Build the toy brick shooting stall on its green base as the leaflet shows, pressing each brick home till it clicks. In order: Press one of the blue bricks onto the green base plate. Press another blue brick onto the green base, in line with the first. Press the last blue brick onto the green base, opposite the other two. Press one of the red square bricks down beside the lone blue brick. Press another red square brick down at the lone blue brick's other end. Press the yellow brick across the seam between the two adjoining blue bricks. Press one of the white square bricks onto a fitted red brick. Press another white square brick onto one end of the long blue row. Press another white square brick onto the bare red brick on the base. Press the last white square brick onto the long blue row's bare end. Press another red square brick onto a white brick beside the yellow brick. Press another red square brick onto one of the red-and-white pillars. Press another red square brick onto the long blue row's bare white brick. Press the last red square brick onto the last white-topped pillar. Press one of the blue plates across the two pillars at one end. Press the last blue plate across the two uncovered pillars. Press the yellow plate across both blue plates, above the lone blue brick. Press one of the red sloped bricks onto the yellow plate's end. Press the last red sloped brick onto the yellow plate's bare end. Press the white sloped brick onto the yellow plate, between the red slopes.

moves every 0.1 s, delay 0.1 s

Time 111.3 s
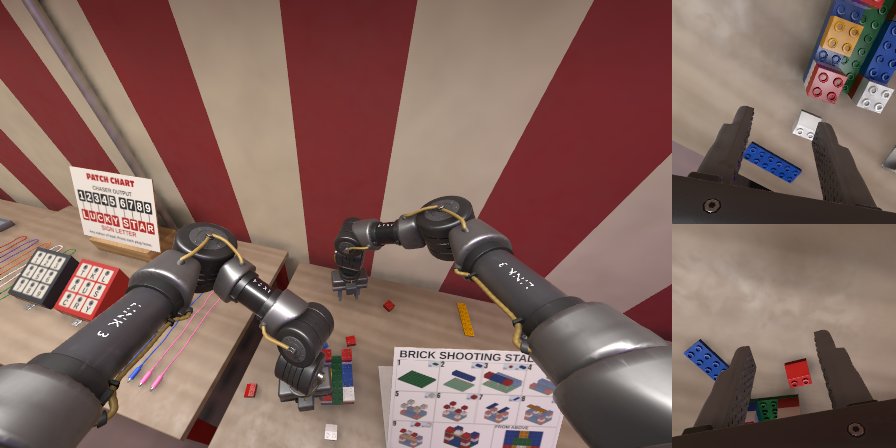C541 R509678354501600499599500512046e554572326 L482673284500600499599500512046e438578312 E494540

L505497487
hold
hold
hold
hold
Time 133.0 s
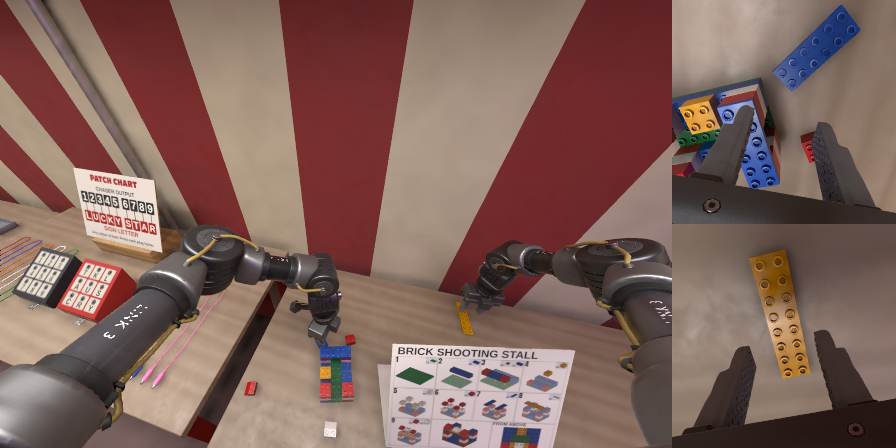C540 R619692354500600500599500483046e622578309 L486683331500600500553500585046e438578318 E494540

L485521517500532500500e497512496
L491522510501527500500e499518495
L496515504501516500500
hold
L500500500500501500500
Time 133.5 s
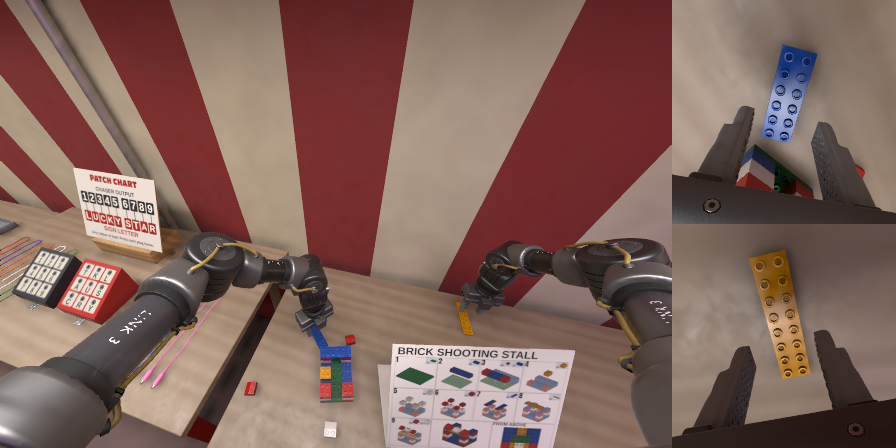C540 R619692354500600500599500483046e622578309 L481692337500600500585500553046e438583317 E494540

hold
hold
L501510500e501513495
L501521501e504523491
L500527500500499500500
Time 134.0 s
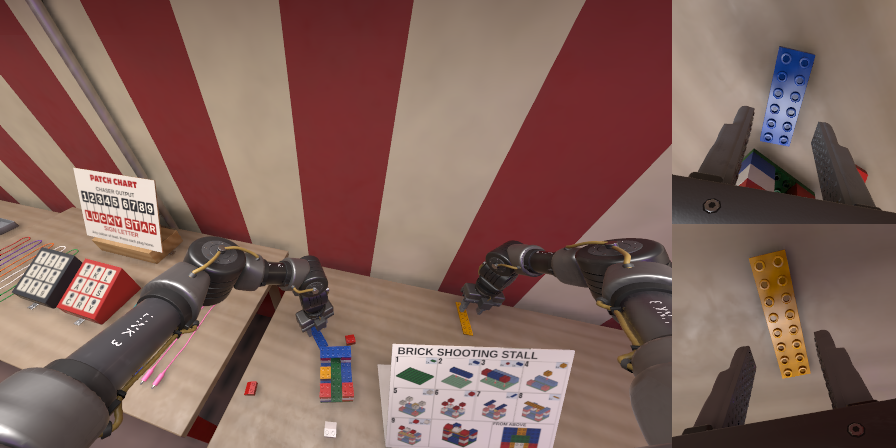C540 R619692354500600500599500483046e622578309 L481696337500600500585500553046e439588315 E494540

L501525501
L501520500
L501515500
L499508500
L499503500
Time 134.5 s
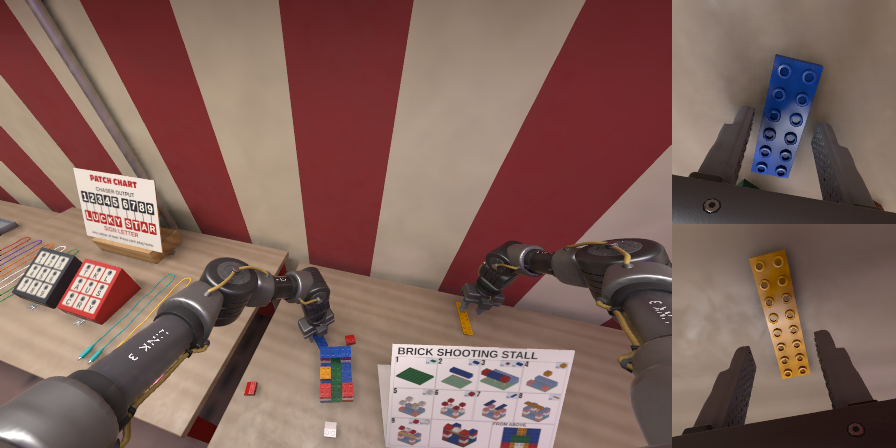C540 R619692354500600500599500483046e621578309 L481706338500600500585500553046e443596311 E494540

hold
hold
L500500499500500500460
L500500499500500500460
L499500500500500500460
L499500500500500500467
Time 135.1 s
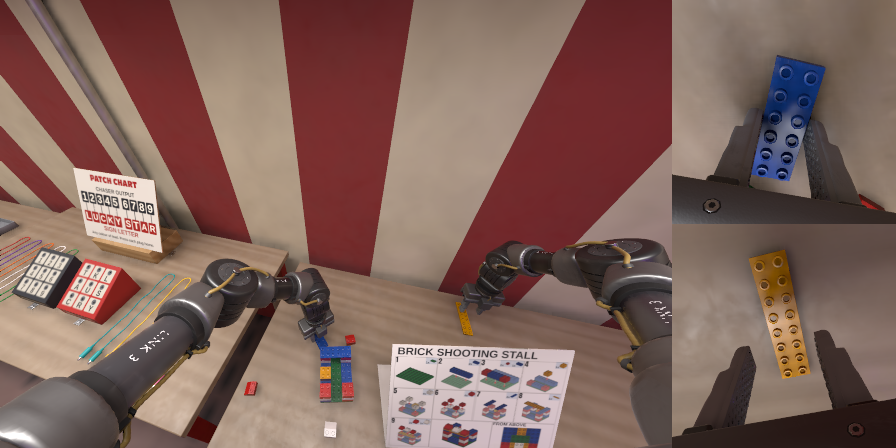C540 R619692354500600500599500483046e621578309 L481706338500600500585500553031e443596311 E494540

hold
hold
L500492500500498500500
L500478500500495500500
L501463499500489500500
L502452495500481500500
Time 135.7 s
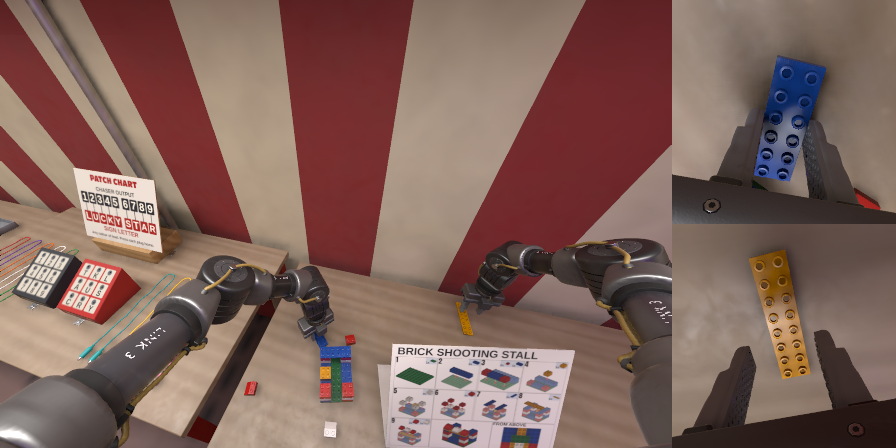C540 R619692354500600500599500483046e621578309 L481700338500600500582500558031e439591314 E494540

L505451486499476500500
L509456474499474500500
L514467461499474500500
L519479453500473500500e502500500
L521491448499473500500e515497501
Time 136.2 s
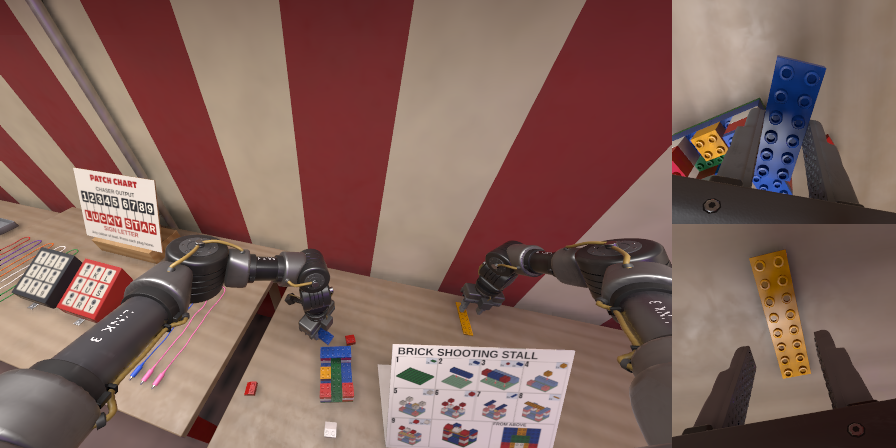C540 R619692354500600500599500483046e622578309 L486679325500600501550499587031e432584317 E494540

L521496447499474500500e523495501
L520499448499475500500e528497499
L519504450499475500500e528507495
L514511460499480500500e522516492
L509518474499487500500e514520491
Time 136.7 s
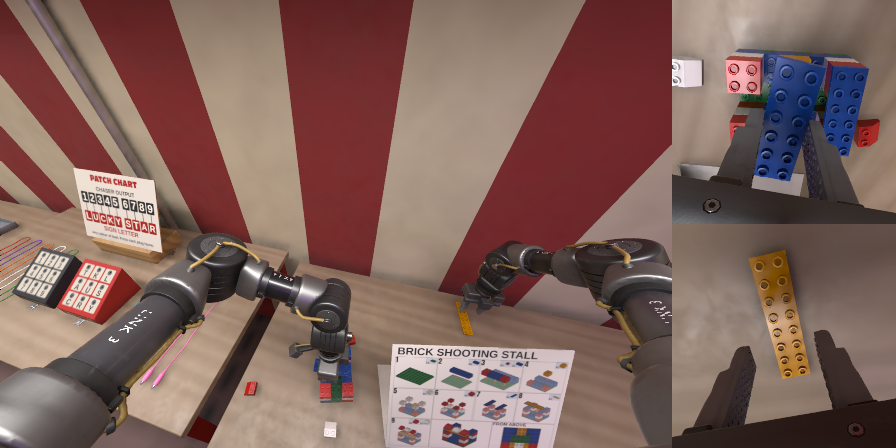C540 R619692354500600500599500483046e621578310 L497679298500600500503500600031e444586315 E494540

L504516488500494500500
L501509496
L500502500500499500500
hold
hold
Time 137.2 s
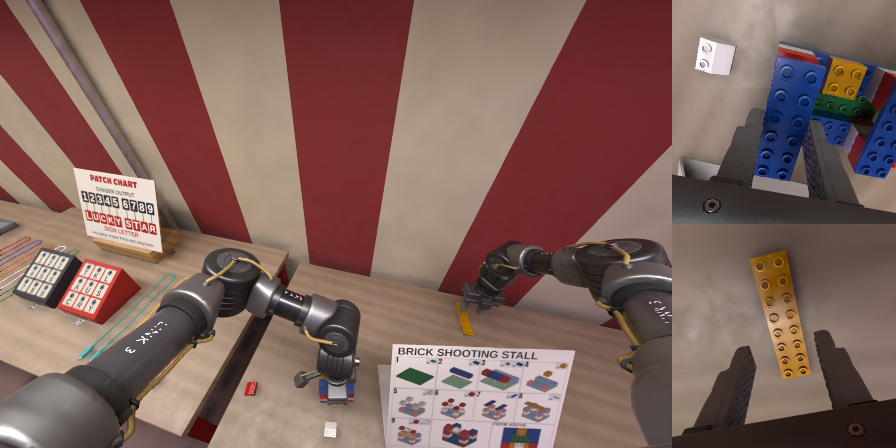C540 R619692354500600500599500483046e621578309 L498683294500600500497500600031e446590313 E494540

hold
L500509500
L500517499
L500516499
R500502500 L500509500
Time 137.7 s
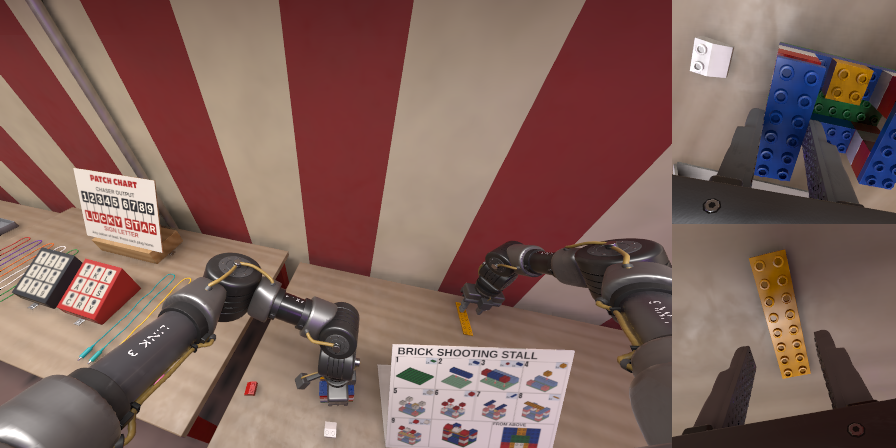C540 R619692354500600500599500483046e621578309 L498689294500600500497500600031e446593312 E494540

R500510500 L500505500
R500520501500501500500 L500505499
R500525501 L500509499
R500525501 L500514499
R500521501 L500515499
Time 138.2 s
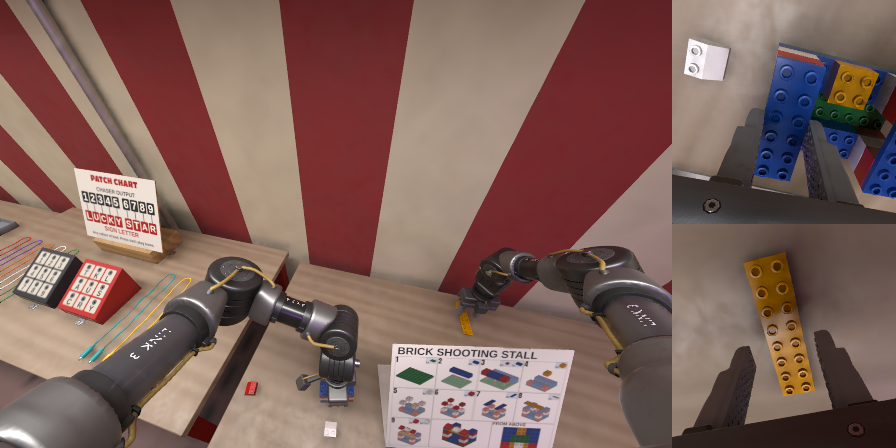C540 R619703354500600500598500482046e616587311 L498691295500600500497500600031e447595312 E494540

R500516501
R500509501 L500507499
L500502499
L500500499
hold
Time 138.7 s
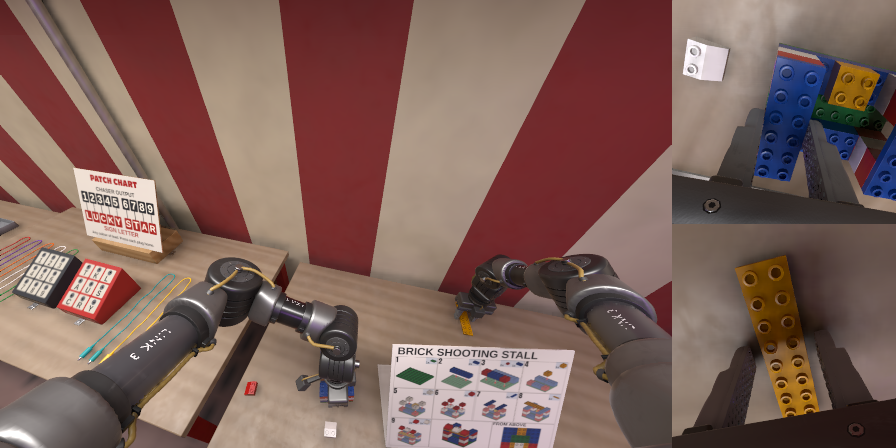C540 R619706354500600500598500482046e613590311 L498690294500600500497500600031e446595311 E494540

R500499499
hold
hold
R500500500500500500460 L500500500500500500515
R500500500500500500460
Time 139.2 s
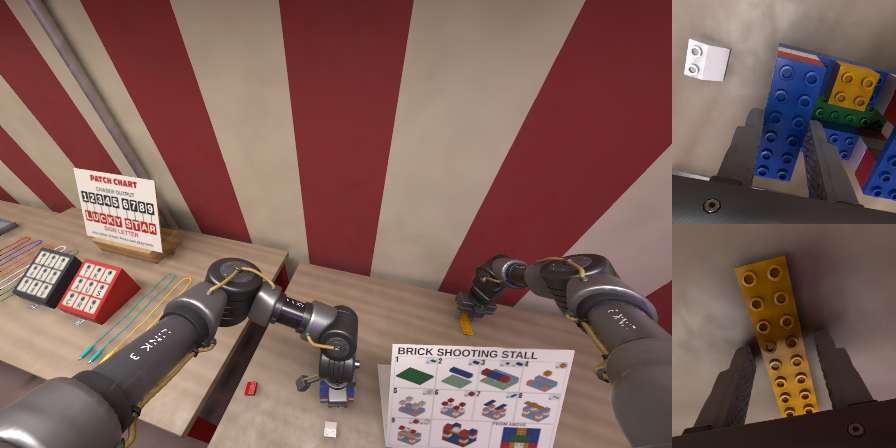C540 R619706354500600500598500482046e613590311 L498690294500600500497500600032e446595311 E494540

R500500500500500500460
R500500500500500500461
hold
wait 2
R494491497500499500500 L497491500500502500500
R487480494 L494479500500506500500
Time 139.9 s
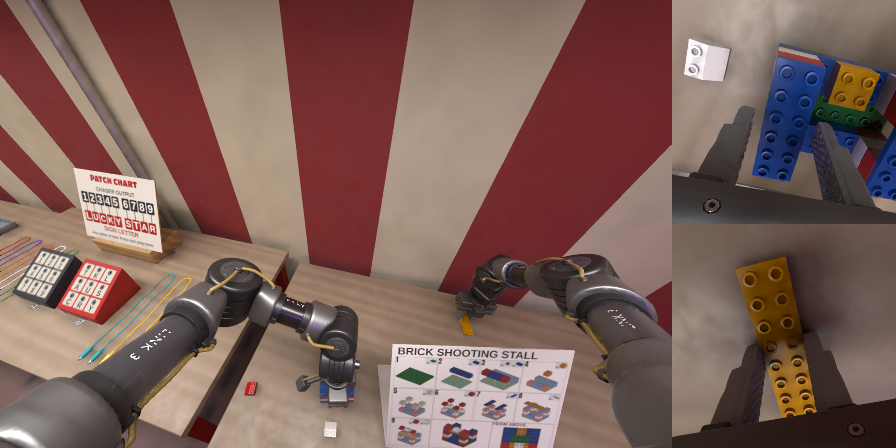C540 R618705353500600500599500483031e614589311 L498689294500600500498500600046e446594312 E494540

R476473491500498500500 L488476501500516500500e491477511
R465472487500498500500 L482481501500528500500
R455476485500497500500 L477488501500534500500
R450482486499496500500e498486506 L473494501499536500500
R447488486499496500500e490492511 L473499501499536500500
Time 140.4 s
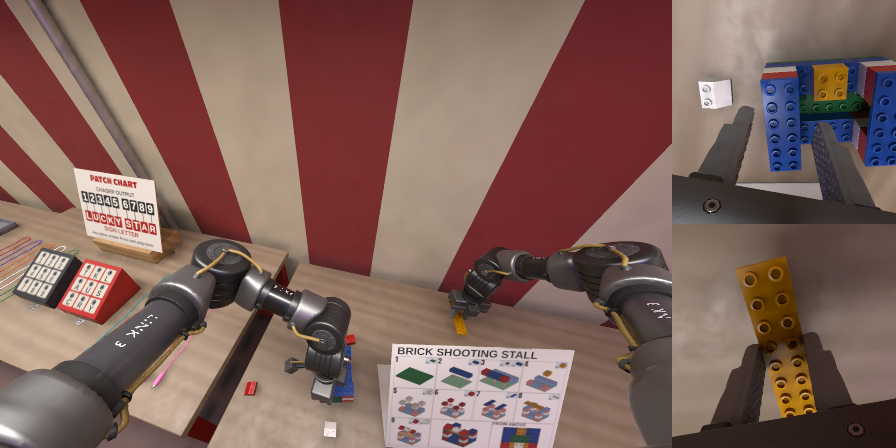C540 R599692348500600501599500488031e621578311 L488680295500600500544500590046e438584317 E494540

R447491487499496500500 L473501502500536500500
R447492486499496500500 L473503502500536500500
R447492487500496501500 L473503501500536500500
R447492486500497501500 L473504501500536500500e480491502
R447492486500497500500 L473504501500537500500
